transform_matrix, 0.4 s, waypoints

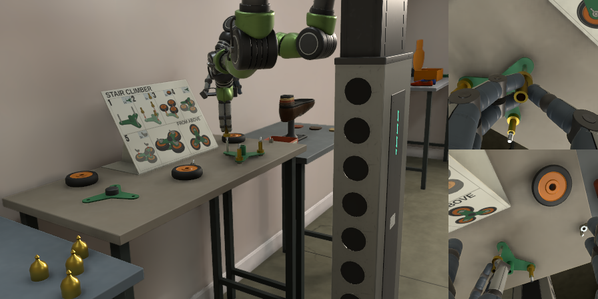R 503 -200 204, 0 0 -100, -32 -95 0, 126, tips 0 -75 146, 12 74 147, -12 74 147. L 412 -91 102, -3 4 -100, 51 -86 -5, 2, tips 0 12 145, 12 -7 147, -12 -8 147. Base. Camera -470 1143 398, 57 -79 -24, -81 -58 -4
right matrix: 0.947 -0.320 0.001 0.503 -0.320 -0.947 0.000 -0.200 0.000 -0.001 -1.000 0.204; gripper: 0.126; thumb: 0.000 -0.075 0.146; index: 0.012 0.074 0.147; middle: -0.012 0.074 0.147
left matrix: 0.860 0.509 -0.031 0.412 0.510 -0.859 0.038 -0.091 -0.007 -0.049 -0.999 0.102; gripper: 0.002; thumb: 0.000 0.012 0.145; index: 0.012 -0.007 0.147; middle: -0.012 -0.008 0.147
base: 0.000 0.000 0.000

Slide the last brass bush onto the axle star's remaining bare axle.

right matrix: 0.947 -0.320 0.001 0.503 -0.320 -0.947 -0.001 -0.200 0.001 0.001 -1.000 0.205
left matrix: 0.860 0.509 -0.031 0.411 0.510 -0.859 0.038 -0.092 -0.007 -0.048 -0.999 0.076; gripper: 0.000; thumb: 0.000 0.008 0.144; index: 0.012 -0.004 0.146; middle: -0.012 -0.005 0.146
